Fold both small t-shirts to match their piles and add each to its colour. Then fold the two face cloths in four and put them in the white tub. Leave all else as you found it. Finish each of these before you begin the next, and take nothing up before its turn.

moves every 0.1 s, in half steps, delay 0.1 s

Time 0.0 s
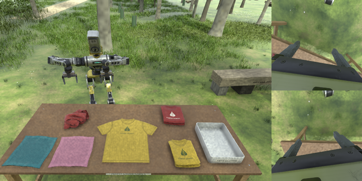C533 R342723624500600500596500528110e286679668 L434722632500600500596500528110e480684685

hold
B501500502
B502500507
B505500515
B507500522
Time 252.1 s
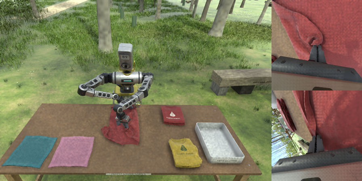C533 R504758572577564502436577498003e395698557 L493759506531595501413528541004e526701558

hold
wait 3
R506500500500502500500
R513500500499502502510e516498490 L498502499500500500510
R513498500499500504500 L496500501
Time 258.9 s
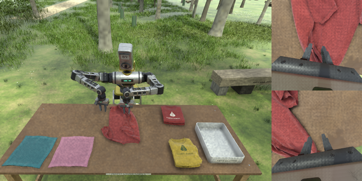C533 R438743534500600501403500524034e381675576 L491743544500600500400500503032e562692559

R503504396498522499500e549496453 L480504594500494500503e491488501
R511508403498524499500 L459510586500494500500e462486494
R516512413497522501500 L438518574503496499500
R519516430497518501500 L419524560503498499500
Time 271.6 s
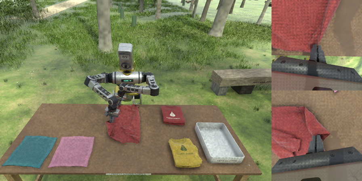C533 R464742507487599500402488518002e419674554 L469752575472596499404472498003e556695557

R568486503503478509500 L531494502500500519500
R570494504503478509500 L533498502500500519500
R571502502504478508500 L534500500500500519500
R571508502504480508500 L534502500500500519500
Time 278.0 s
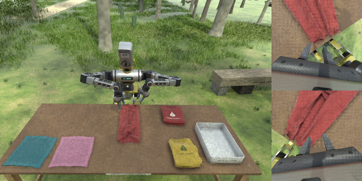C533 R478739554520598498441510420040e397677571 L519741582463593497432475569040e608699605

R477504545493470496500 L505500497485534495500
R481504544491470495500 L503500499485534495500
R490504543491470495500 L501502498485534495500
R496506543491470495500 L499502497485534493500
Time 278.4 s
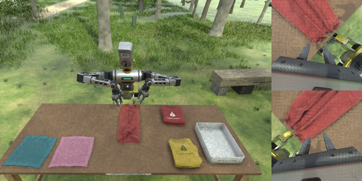C533 R474740564524597496461507408043e390678575 L520741581466594496451486586044e608698604

R501510540493470496500 L496506499487532494500
R503512541493472496500 L490508497487534496500
R506516540491472495500 L488514498487534496500
R510520539491472495500 L484518497487534496500
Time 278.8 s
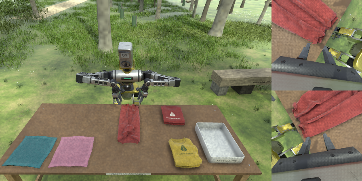C533 R475742572528596496481501402043e388680576 L518743581468595494474497596044e606699601

R515532537490472497500 L477530499489534496500
R518544535492474498500e523508480 L475540498489532496500
R519548525494480498500 L479544499492522498500
R517542512496490499500 L485540501496510499500
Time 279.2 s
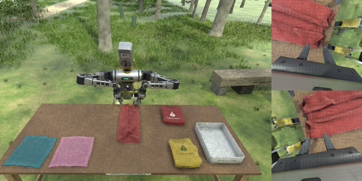C533 R479751579531595496500495400043e392682572 L514751580469595494496505600044e602703595

R511526504 L491526501
hold
R500500500500500500500 L500500500
hold
hold
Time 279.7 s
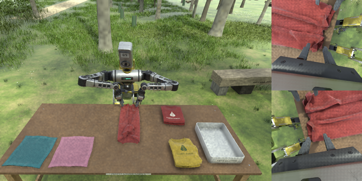C533 R480754580531595495501495400043e394684570 L513754581469595494497505600044e601704594

hold
R498504506502500501507 L502504501502502501507
R496508511504498501509 L503510503504502501508
R496514511 L503514503
R498516508 L501516503
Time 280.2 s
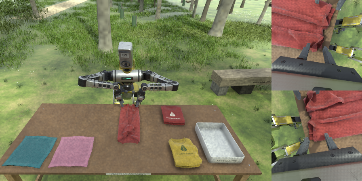C533 R480756582531595497502496400052e394685570 L513756581469595496498503600044e601705595

R499518504 L502518501
R500518500 L500518500
R500512500 L500512500
hold
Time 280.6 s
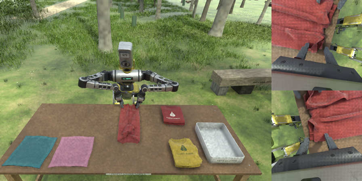C533 R479759582531595497502497400052e395687569 L513759581469595496498503600052e601707595

hold
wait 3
R501502498 L500502500
R503506499 L498506499
R504510501 L496510501
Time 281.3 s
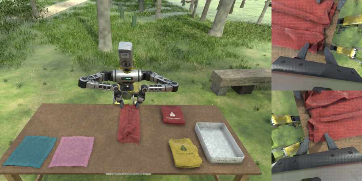C533 R480760582531595497502497400052e395687569 L513760581469595496498503600052e601708595

R504510501 L496510501
R503508499 L498510499
R503508499 L498508499
R503508499
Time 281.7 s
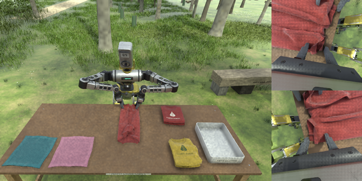C533 R480761582531595497502496400052e396688568 L512761581469595495498504600052e601708594

hold
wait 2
R501506498502500501490 L500506500502500501493
R501506496502500501490 L499504496
R499506496502500501492 L499506496503500499490
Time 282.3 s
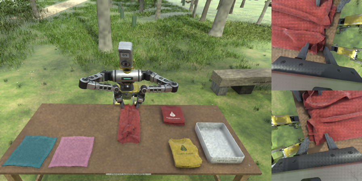C533 R481761581531595497502496400042e396688568 L512761581468595495497504600045e601709594

R499506496 L500506494503500499490
R500506494502500501490 L500506494503500499494
R500506494 L500506494
R500506494502500501491 L500506494502500501493
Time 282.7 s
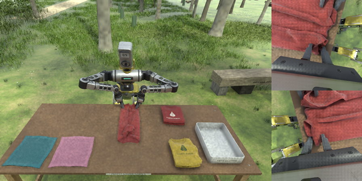C533 R481761580531595497502496400030e396688568 L512761579469595495497504600029e600708594

R501508492 L501506492
R500508494502500501495 L502506494502500501493
R499506491 L501506492
R499506491502500501492 L501506492501500498492
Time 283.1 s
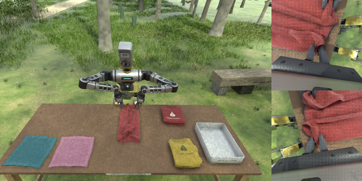C533 R481761579531595497502496400016e395688568 L512761578468595496497504600016e601709594

R501508485500502500492 L500508487501500498492
R500506487 L502508488500500500495
L502506492502500501495
hold
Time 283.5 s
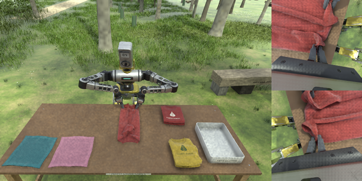C533 R481761577531595497501496400008e395689569 L512761576468595495497504600007e600709594

L501508498501500498500
hold
hold
hold
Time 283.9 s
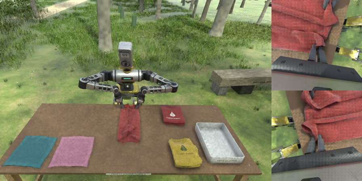C533 R481761577531595497501496400008e395689569 L512761576469595496498504600007e600709593

R500490494502500501500 L501490496
R500470487 L502472492
R499448479 L501450485501500498500
R499434472 L501434479
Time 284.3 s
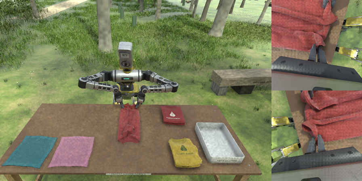C533 R480753574531595497501497400008e394686570 L512753574469595496497504600007e600706593

R499430464 L501430471
R501432458 L502432463
R500438454 L500438454
R500442449e499478508 L500442449
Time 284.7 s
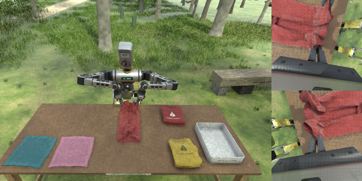C533 R480741566531595497501497400008e392681573 L513741567470595496497503600007e598699590

R499448445 L502448444502500501500
R501452439502498501500 L502452437
R503460434504498499500 L501458433503500499500
R503466434504500499500 L500466435504502499500e470478475
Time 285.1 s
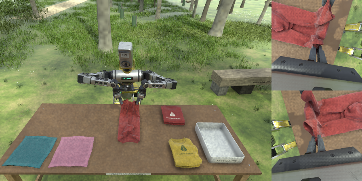C533 R480730553531595499502499400008e394679572 L513730554470595498497502600007e593695586

R501476446504500501500 L501476446
R500484462502500501500 L500486460502500501500
R500494481 L501494479
R500498494 L500498494
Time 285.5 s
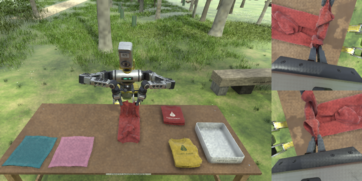C533 R480726544531595502502501400008e396679571 L513726545469595500498499600007e588693582

hold
hold
hold
B505500500
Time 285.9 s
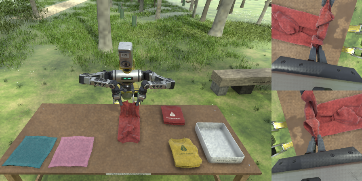C533 R480726544531595501502501400008e397679571 L513726545469595500498500600007e588693582

B517500500
B533500500
B544500500
B547500500
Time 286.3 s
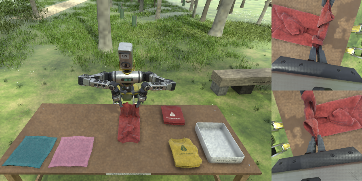C533 R481726533531595501502500400008e397679559 L514726533469595500498500600007e589693571

B540500500
B525500500
hold
hold
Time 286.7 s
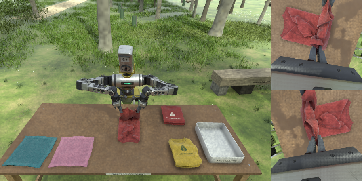C533 R482727520531595501502501400008e398679547 L515727521469595500498499600007e590693559

hold
hold
hold
hold
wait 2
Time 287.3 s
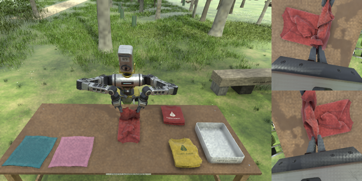C533 R482726521531595501502500400008e398679548 L515726522469595500498500600007e590693560

hold
R501502485502500501500 L501502485502500501500
R500504466 L500504466
R500510448504500499500 L500510449504502499500
R501514439506498500500 L501514439506502500500
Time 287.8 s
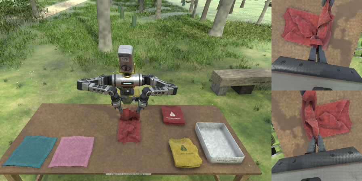C533 R482727517531595502502502400008e401680546 L515727517469595501498499600007e587694557

R500518435508498501500 L501520433508502501500
R503522434506500500500 L503522434506500500500
R500528435506500500500 L502528437506500500500
R501532439506498500500 L501532439506502500500
